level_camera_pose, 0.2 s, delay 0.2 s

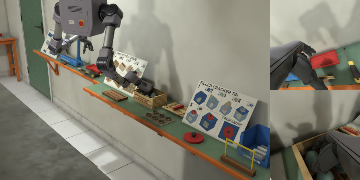R 101 898 2226, 11 85 51, 98 0 -22, 22, tips 14 22 124, 23 73 126, 5 45 63, -12 43 56, -28 40 51. L -428 727 2802, 0 100 0, -52 0 -86, 96, tips 15 12 123, 26 -105 124, 5 -106 125, -16 -106 122, -40 -102 103. Base. Camera 956, 0 37 93, 100 0 0
R525724807511585551598500478022t500500500i500500500m500500500r500500500l500500500 L393682951500600500448500414096t500500500i500500500m500500500r500500500l500500500 B500500500

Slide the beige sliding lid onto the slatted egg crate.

R525715807511585551598500478023t501499500i500499500m500500508r500498506l500499505
